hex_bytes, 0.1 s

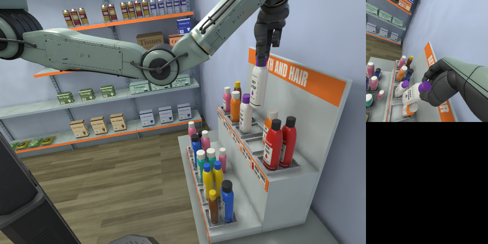R 244 168 656, -1 100 1, 41 -1 91, 24, tips 20 34 148, 32 77 150, 8 77 150, -14 52 67. Base. Camera 748, -6 50 86, 99 12 0

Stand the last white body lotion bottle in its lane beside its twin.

7B988981E7EA7DD801ECD800800800800800800800800800800800800800800800
